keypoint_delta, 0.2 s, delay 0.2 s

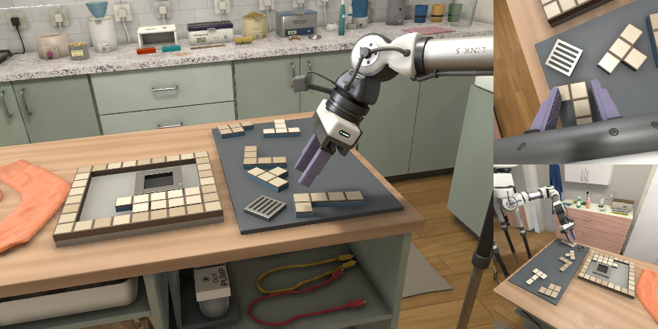R 84 350 649, -50 87 -1, -2 0 100, 44. Base. Camera 426, -2 45 89, 100 5 0

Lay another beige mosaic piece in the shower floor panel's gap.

R529523498501501504504501504
